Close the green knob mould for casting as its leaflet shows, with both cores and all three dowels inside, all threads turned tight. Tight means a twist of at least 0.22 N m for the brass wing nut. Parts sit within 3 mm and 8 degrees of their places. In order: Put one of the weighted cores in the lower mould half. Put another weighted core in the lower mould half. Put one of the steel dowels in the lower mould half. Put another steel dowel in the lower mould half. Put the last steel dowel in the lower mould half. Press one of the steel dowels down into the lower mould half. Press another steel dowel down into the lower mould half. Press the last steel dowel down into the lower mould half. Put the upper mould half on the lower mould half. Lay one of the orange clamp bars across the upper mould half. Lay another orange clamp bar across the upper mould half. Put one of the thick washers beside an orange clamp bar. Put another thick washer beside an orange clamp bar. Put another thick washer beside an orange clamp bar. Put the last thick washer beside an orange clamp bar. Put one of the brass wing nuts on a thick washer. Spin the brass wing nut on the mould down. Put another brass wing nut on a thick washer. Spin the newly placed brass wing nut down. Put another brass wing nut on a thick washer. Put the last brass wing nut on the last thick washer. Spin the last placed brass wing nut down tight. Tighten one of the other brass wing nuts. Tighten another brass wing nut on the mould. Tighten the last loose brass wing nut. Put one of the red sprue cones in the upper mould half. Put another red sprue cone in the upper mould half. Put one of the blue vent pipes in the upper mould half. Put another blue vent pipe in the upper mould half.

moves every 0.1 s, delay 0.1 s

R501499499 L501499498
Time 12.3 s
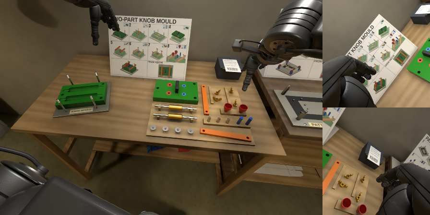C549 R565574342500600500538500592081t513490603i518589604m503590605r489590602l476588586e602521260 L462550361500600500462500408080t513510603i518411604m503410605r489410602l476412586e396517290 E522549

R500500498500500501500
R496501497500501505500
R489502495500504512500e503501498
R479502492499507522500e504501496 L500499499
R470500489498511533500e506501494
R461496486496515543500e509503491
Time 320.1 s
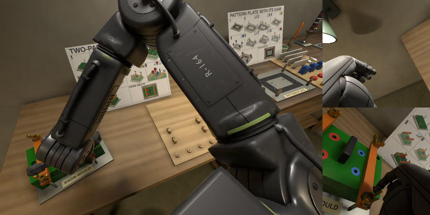C546 R445612308499600500468500595028t513511604i514567605m506537562r492534555l482533550e499520321 L368551261500600500561500421080t513510603i518411604m503410605r489410602l476412586e398518169 E462546

hold
Ri498500500
Ri498499500
hold
Ri498498500
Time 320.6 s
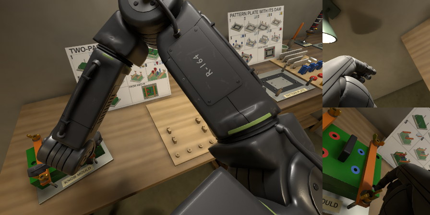C546 R446612307500600500468500595030t513511604i513570605m506537562r492534555l482533550e499520321 L368551261500600500561500421080t513510603i518411604m503410605r489410602l476412586e398518169 E462546

hold
hold
Ri499498499
R502499500500501500500t500504501i499500500
R500498501t500510500i500501500
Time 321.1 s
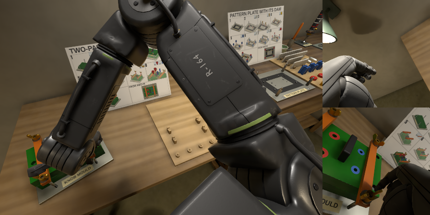C546 R446612307500600500468500595029t513511604i513569605m506537562r492534555l482533550e500520321 L368551261500600500561500421080t513510603i518411604m503410605r489410602l476412586e398518169 E462546

R499495502500502499500t500501500i500498500
R499490502t500503499i500492499m500500499r500500499l500500499
R500483501500500500500t500502499i500491499m500500497r500500497l500500498
R500474500500495500500t500506499i500491499
R501471499500489500500t500506500i500492500m500500497l501500498
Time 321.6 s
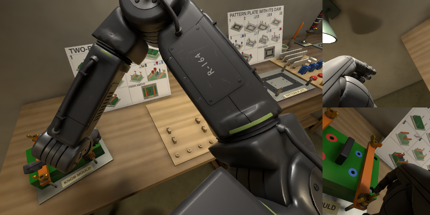C546 R445609308501600500470500595021t513517604i513565605m506537561r492534554l482533549e500518320 L368551261500600500561500421080t513510603i518411604m503410605r489410602l476412586e398518169 E462546

R501476499500478500500t500505500m500500497r500500498l501500498e526485506
R502485500500468500500t500497501i500502501m499500500r500500499l501500500e530491511
R502492501500462500500t500501501i500498501m499500504r500500504l500500503e533496514
R501494501500459500500t500501500i500497500m500500504r500500504e534500516
R500495500499459500500t499500500i500499500m500500503e533502515
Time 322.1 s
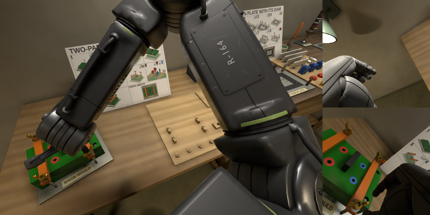C546 R445601308501600500441500581015t513520604i513559605m505537559r492534553l483533548e511513323 L368551261500600500561500421080t513510603i518411604m503410605r489410602l476412586e398518169 E462546

R500496500499459500500t500502499i500497499e531504514
R500499501499459501500t500507499i500493499m500500499r500500499l500500499e531512518
R500501502500459501500t500499500i499500500m500500501r500500501l500499500e528519520
R500502502500459501500t500503500i500497500m500500499r500500499l500500499e525525521
R500503502500459500500t500498501i500503501m500500501r500500501l500500501e522529520
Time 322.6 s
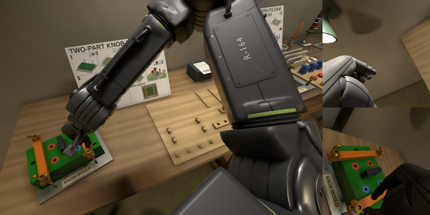C546 R444600308501600500406501533007t513525604i513553605m505537561r492534555l482533549e524516330 L368551261500600500561500421080t513510603i518411604m503410605r489410602l476412586e398518169 E462546

R500504501500459500500e517531518
R499503501500459501500i500502500e512531516
R500503501500459501500t500499500
R500503501500459501500
R501503500500458501500
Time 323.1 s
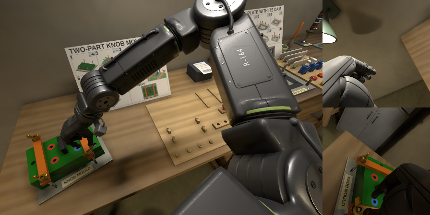C546 R444601309501600501403501475010t513524605i513555605m505537562r492534556l482533550e531528337 L368551261500600500561500421080t513510603i518411604m503410605r489410602l476412586e397518169 E462546

R501503500499458501500
R501503499499458501500
R501503499499458500500e480530502
R501503499500458500500
R500503500500459500500
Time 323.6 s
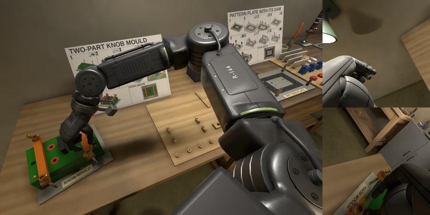C546 R444603309500600500434500425010t513523604i513555605m505537562r492534556l482533550e528545341 L368551261500600500561500421080t513510603i518411604m503410605r489410602l476412586e397518169 E462546

R500503500500459501500e469511494
R501503499500459501500
R501502499500459501500e464497489
R501503499500460500500e463490486
R501505500501464500500e464481484
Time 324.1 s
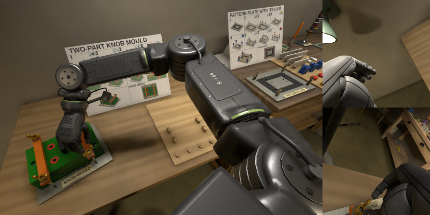C546 R444604309500600500482500402010t513523604i513555605m505537562r492534556l482533550e516550339 L368551261500600500561500421080t513510603i518411604m503410605r489410602l476412586e398518169 E462546

R501506500501471500500e469477483
R501504500501482500500e479481487
hold
hold
hold
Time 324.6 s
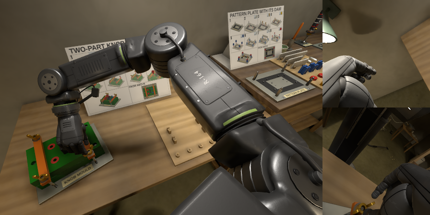C546 R444606309500600500526500403010t513523604i513555605m505537562r492534556l482533550e506542334 L368551261500600500561500421080t513510603i518411604m503410605r489410602l476412586e398518169 E462546

hold
hold
R501501500
R501502500500502500500
R502504500
R502505500
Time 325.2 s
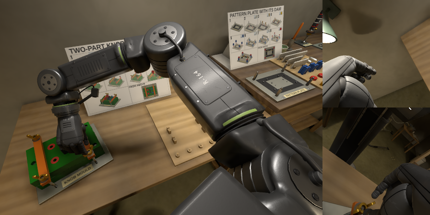C546 R443606309500600500525500403010t513523604i513555605m505537562r492534556l482533550e505542334 L368551261500600500561500421080t513510603i518411604m503410605r489410602l476412586e398518169 E462546

R502506500
R501507500
R501507499
R501507499
R501507499
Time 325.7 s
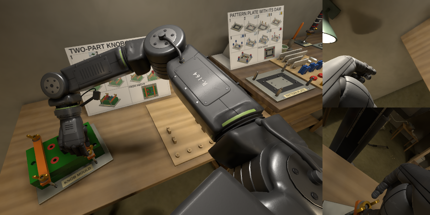C546 R443609309500600500524500403010t513523604i513555605m505537562r492534556l482533550e505544334 L368551261500600500561500421080t513510603i518411604m503410605r489410602l476412586e398518169 E462546

R502506500500505501500
R502504500500524501500e517498508
R502502501500544501500e533496514
R502500500500559500500
R502499500499563500500e546492514
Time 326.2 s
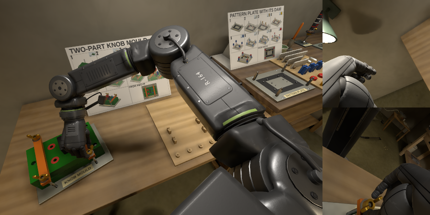C546 R443612309500600501503501400011t512523604i513555605m505537562r492534556l482533550e510544336 L368551261500600500561500421080t513510603i518411604m503410605r489410602l476412586e398518169 E462546

R502498500499556501500
R501499500499547501500t504500500
R501499500499540501500t505500500i499499500
R501499500499537501500t507500501
R502499500500537501500e501463489
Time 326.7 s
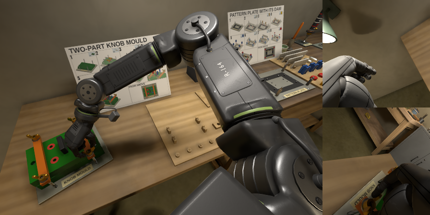C546 R443612309500600501433501426011t509523604i513556605m505537562r492534556l482533550e524538339 L368551261500600500561500421080t513510603i518411604m503410605r489410602l476412586e398518169 E462546

R501499500500536501500t508501501e490454481
R501499499500534501500t509501500e476444468
R501499500499528500500t510501500i498498499e469445462
R502499500499519500500e476461470
Rt512502500
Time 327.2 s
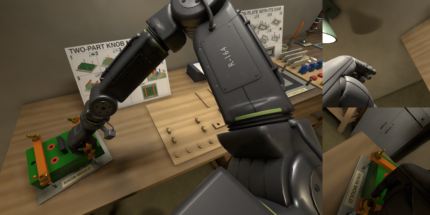C546 R443612309500600501406500466012t508522604i514556606m505537562r492534556l482533550e519519330 L368551261500600500561500421080t513510603i518411604m503410605r489410602l476412586e397518169 E462546

R502499500500499500500t513502500e502504503
Rt514502500
Rt515502499i498498499
Rt515502499
Rt516502499i498497499
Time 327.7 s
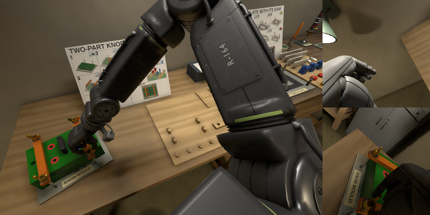C546 R443612309500600500405500469011t509523604i513557605m505537562r492534556l482533550e518517329 L368551261500600500561500421080t513510603i518411604m503410605r489410602l476412586e398518169 E462546

R501499499500499500500t516499500i497501500
R501499498500487500500t518494500i497507500
R501498500500473500500t518493500i497509500e531569538
R503497501500464500500t518493499i497510500
R505495500499464500500t516494499i500504500
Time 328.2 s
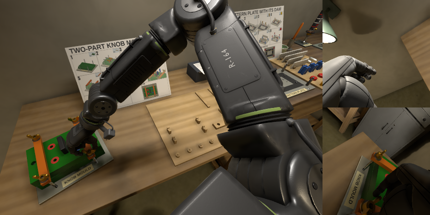C546 R443612309500600501410501457018t512518604i512561605m505537562r492534556l482533550e524528336 L368551261500600500561500421080t513510603i518411604m503410605r489410602l476412586e398518169 E462546

R504491498499473501500i501500500
R501486499t494500501i501498500
R493480502t487502501
R483473505500501500500e488491496
R465475509500503500500t492502500e472491492
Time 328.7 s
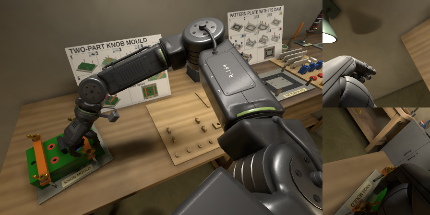C546 R443608309500600500430500429025t520513604i512564605m505537562r492534556l482533550e527542341 L368551261500600500561500421080t513510603i518411604m503410605r489410602l476412586e398518169 E462546

R448482513500505500500
R436491516500505500500
R431496518500505500500
R430499518500505501500e436519473
R431500518501505501500e433522465
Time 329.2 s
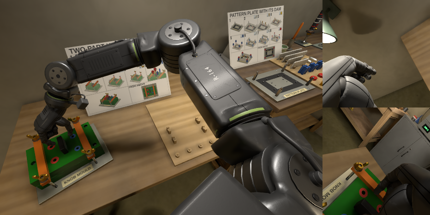C546 R425601314501600500426500432023t513515604i512564605m505537562r492534556l482533550e510542336 L368551261500600500561500421080t513510603i518411604m503410605r489410602l476412586e398518169 E462546

R436502516501505501500e434523457
R443504514501505501500e436527449
R457510511501505502500e447530451 Le499500502
R471515507501505502500e457530455
R486515504
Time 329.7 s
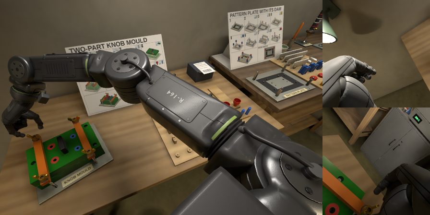C546 R396602322500600499422500437023t513515604i512564605m505537562r492534556l482533550e484552319 L368551261500600500561500421080t513510603i518411604m503410605r489410602l476412586e398518169 E462546

hold
R500503501501501500500
hold
hold
hold
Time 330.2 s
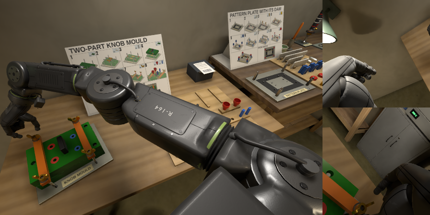C546 R392606323500600500420500440023t513515604i512564605m505537562r492534556l482533550e477558311 L368551261500600500561500421080t513510603i518411604m503410605r489410602l476412586e398518169 E462546

hold
hold
Rt500501500i500498500
R504500499t500505500i500495500
R505502499i500495500
R505504499t500504500i500495500
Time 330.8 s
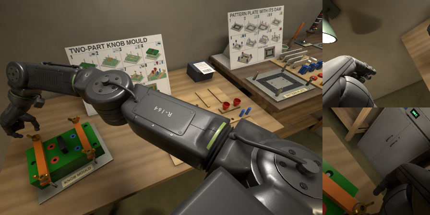C546 R392606323500600500420500440019t513518604i512561605m505536562r492534556l482533550e477558311 L368551261500600500561500421080t513510603i518411604m503410605r489410602l476412586e398518169 E462546

R504505499t500504500i500495500
R503506499t500502500i500497500r500500499
R503506499t500507498i501492498m500500498r500500498l500500498
R503507499t500499500i500499500m500501500r500500499l501500500
R503507499t500503499i500496499m500500499l500500499
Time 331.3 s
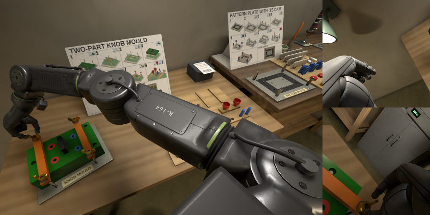C546 R392609323500600500420500440008t513524604i513553605m505537561r492534555l482533549e478559312 L368551261500600500561500421080t513510603i518411604m503410605r489410602l476412586e398518169 E462546

R503507499t501505499i501495499m500500498r500500498l500500498
R502506499500505500500t500500501i500502501m500500501r500500501l500500501
R502504499501518500500e521502525
R502501499501531500500t500497501i499505501
R502498499500541501500
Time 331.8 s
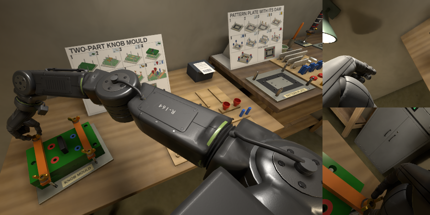C546 R392612323501600501414501449010t512523605i513555606m505537562r492534555l482533550e480560315 L368551261500600500561500421080t513510603i518411604m503410605r489410602l476412586e398518169 E462546

R502497499500549502500t501499500
R502497499499554502500t502500500
R502498499499551502500e498459494
R502498499499545502500i500499499e493473490
R502498499500540501500t503501500e492489490
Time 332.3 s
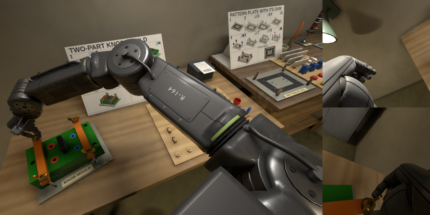C546 R392611323500600501401500516012t511522605i513557606m505537562r492534556l482533550e488547322 L368550261500600500561500421080t513510603i518411604m503410605r489410602l476412586e398518169 E462546

R502498499500538501500e490502491
R501498500500537501500t504501500i499498500e488509490
R501498499500537501500t503505499i500496499r500500499l500500499e487515489
R501498500500537500500t503509498i501493498m500500497r500500497l500500498e485519486
R502499499500537500500l501500498e484523484
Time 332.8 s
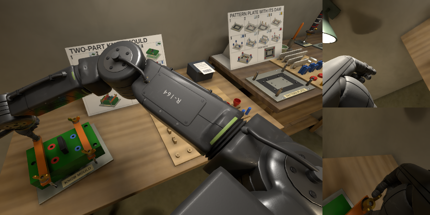C546 R392612323500600501423499564011t510523604i513557605m505537562r492534555l482533550e484546319 L368551261500600500561500421080t513510603i518411604m503410605r489410602l476412586e398518169 E462546

R502498500500537500500i500493498l501500498e482523480
R502498499500537501500m500500497r500500498l501500498e481523477
R502498500500536500500
R503499500500534500500e477509467
R503498500501525500500t505507499m500500497r500500498l500500498
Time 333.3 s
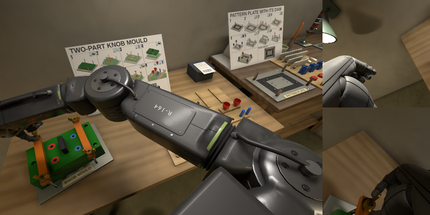C546 R392612323500600500466500594010t508524604i514556605m505537558r492534552l483533547e477555311 L368551261500600500561500421080t513510603i518411604m503410605r489410602l476412586e398518169 E462546

R503498499501514500500
R503498500501506500500
hold
Rm500500499r500501499l500501499
hold
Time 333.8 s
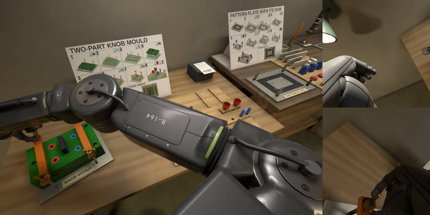C546 R392612323500600501483499598009t506525604i515556605m505537555r492534550l482533545e473556304 L368551261500600500561500421080t513510603i518411604m503410605r489410602l476412586e398518169 E462546

hold
R504498500500485500500
R504497500500471499500t507502500i499497500m500500502r500500501l500500501e519501531
R504496501500462500500t506495501i498503500m500500505r500500503e526504537 Le499500502
R504494501500465500500t504490500i498507500m500500508l500499504e522505531
R503489500500476500500t503490500i499507500
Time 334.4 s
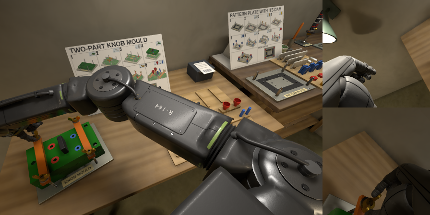C546 R393611323500600501455499589012t511523604i514558605m505537558r492534551l482534545e478556312 L368551261500600500561500421080t513510603i518411604m503410605r489410602l476412586e398518169 E462546

R502485499500486501500t501494500i499506500r500500502l500500503
R501480499502490505500i500502500m500500501
R502478500505489510500r500500502l500500502
R504487500507485514500
R505499500507483516500i500499500r500500502
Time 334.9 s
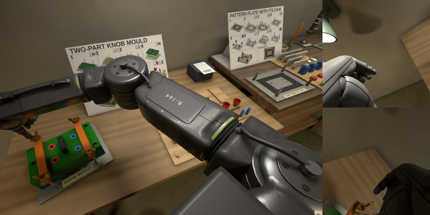C546 R393605324494600504436492576023t513515604i513564605m505537562r492534554l482533550e484554320 L368551261500600500561500421080t513510603i518411604m503410605r489410602l476412586e398518169 E462546

R504505499505487512500
R503505499
R501501499501498503500
R501500499
hold
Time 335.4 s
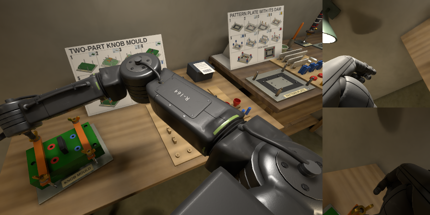C546 R393606323480598509428479566023t513515604i513564605m505537562r492534555l482533550e491555326 L368551261500600500561500421080t513510603i518411604m503410605r489410602l476412586e398518169 E462546

hold
R501500501500499500500t500505500i500495500
R500501500500498500500
R500503500500497500500i500495500
R500505500t500504500i500495500
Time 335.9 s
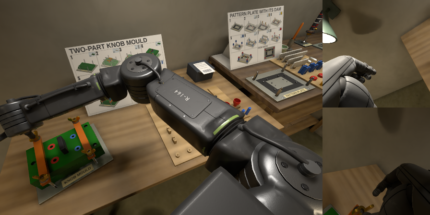C546 R392606323480598508427479565017t513518604i513559605m505537562r492534555l482533550e491556326 L368551261500600500561500421080t513510603i518411604m503410605r489410602l476412586e398518169 E462546

R501506500t500504500
R501506500t500501500i500498500
R502507499
R502507499t500502500i500498500
R502507500t501507499i501493499m500500498r500500498l501500498
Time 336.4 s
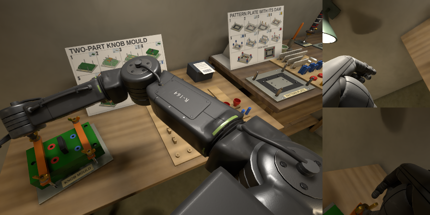C546 R392609323479598508426479564013t513521604i513556605m505537562r492534555l482533550e491557326 L368551261500600500561500421080t513510603i518411604m503410605r489410602l476412586e398518169 E462546

R501506500t500501500i500501500m499500500r500499500l501500500
R501505500498509501500i500502500e493502494
R501503500495523502500t499498500m500500501l500500501e485502487
R502501499494531503500
R501499499494528503500
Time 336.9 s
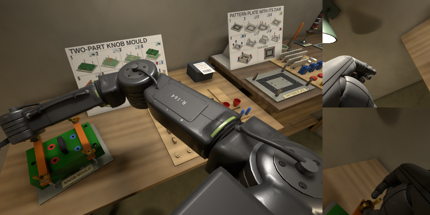C546 R392612323479598508433480571010t513523604i513555605m505537562r492533555l483533550e489559324 L368551261500600500561500421080t513510603i518411604m503410605r489410602l476412586e398518169 E462546

R501499499496521502500i499501500e488510487
R502499500497517501500
R502499500497515501500t502500501
R502499499497515501500t503501501
R502499500497515501500
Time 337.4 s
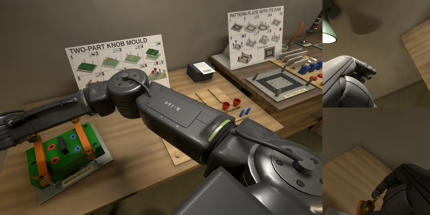C546 R392611323479597508460484590012t510522604i513556605m505537562r492533555l482533550e484562319 L368551261500600500561500421080t513510603i518411604m503410605r489410602l476412586e398518169 E462546

R502499500497515501500t505501500e490499488
R502499500497515502500t506501500e487494487
R502499500497515502500t507501500e487486486
R502500500497515502500t509502500e487485485
R502499500497515501500t510502500i498499500e486484483
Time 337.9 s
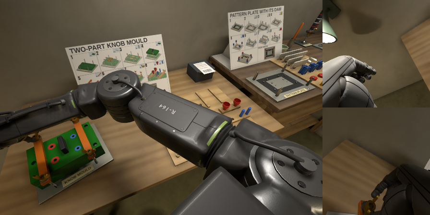C546 R392611323479597508482488598012t507522604i514556605m505537562r492533555l482533550e480560315 L368551261500600500561500421080t513510603i518411604m503410605r489410602l476412586e398518169 E462546

R502499500497516501500t511502500e487487482
R502499500497516501500t512502500e487488481 Le500499501
R502499500497515501500t513502500e488489480
R503499500497513501500t514502500
R503499500498509501500t515503499
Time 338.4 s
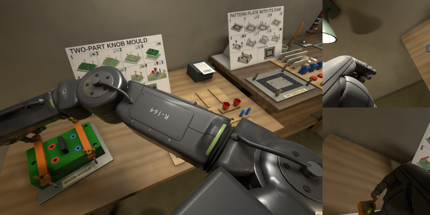C546 R392611324479597508502492600012t507522604i514556606m505537562r492533555l482533550e475554308 L368551261500600500561500421080t513510603i518411604m503410605r489410602l476412586e398517169 E462546

R502499500499506501500t516503499i497499499
Rt517503499
R502499499t518504499
Rt519505499
Rt514504500
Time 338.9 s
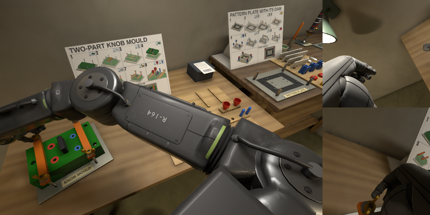C546 R392611324479597509508493599012t508521604i514555605m505537562r492533555l482533550e474553306 L368550261500600500561500421080t513510603i518411604m503410605r489410602l476412586e398517169 E462546

R502499499500498500500t511505499i498498499
R503500499503483499500t509502500i499500500e511500517
R503500498506466497500t506497500i499505500e523506533
R503498498508457496500t504493500i499508500e529513540
R502495499508459497500t502492500
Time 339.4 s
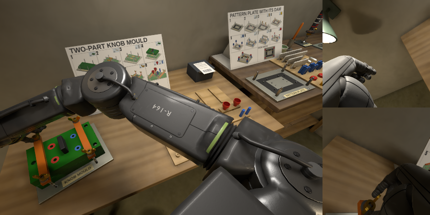C546 R393611323480598508485489598014t512521604i513558605m505537562r492533555l482533550e477553311 L368551261500600500561500421080t513510603i518411604m503410605r489410602l476412586e398517170 E462546

R501490500506472499500i500505500
R501485500503484500500t500498500i500501500
R503482501501484499500
R506480504500478498500
R512482509499469497500
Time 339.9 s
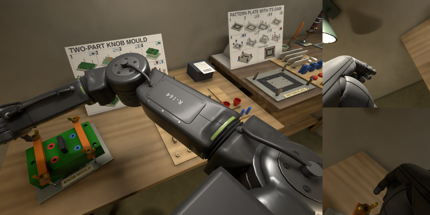C546 R393606323480598507449483585023t513515604i513564605m505537562r492533555l482533550e485553321 L368550261500600500561500421080t513510603i518411604m503410605r489410602l476412586e398517169 E462546

R518485514499465496500e535489528
R523489518499462496500e539490528
R526492519500461496500
R527496520500461496500
R528498520501461496500
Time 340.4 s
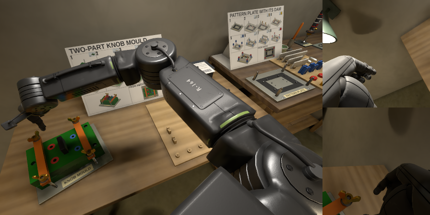C546 R400602329485599497413488548023t513515604i513564605m505537562r492533555l482533550e500550332 L368551261500600500561500421080t513510603i518411604m503410605r489410602l476412586e398518169 E462546

R527499521501462496500
R526500520502461497500
R524500518502461497500
R522502516503461497500
R520503513503461497500
